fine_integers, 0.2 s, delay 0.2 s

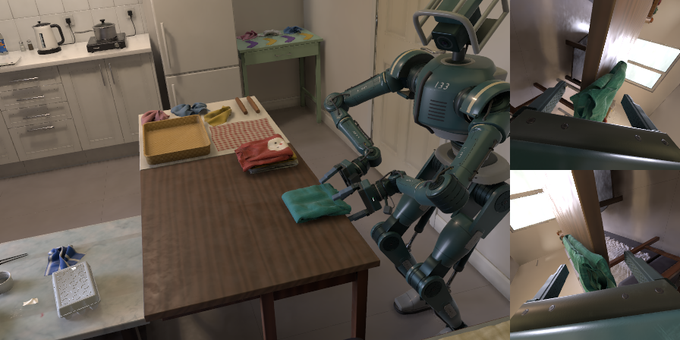R 448 -66 786, 89 16 -42, -43 0 -90, 102. L 451 57 787, 89 -19 -41, 42 -1 91, 102. Base. Camera 984 1237 1656, -18 -86 -48, -97 25 -9
44800,-6589,78588,-15608,14128,-8217,10234,45126,5667,78695,15771,13751,8123,10235,0,0,0

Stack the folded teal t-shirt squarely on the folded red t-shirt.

44521,-6593,78947,-15609,14129,-8216,9334,44911,5618,79039,15772,13752,8121,9335,27,0,0
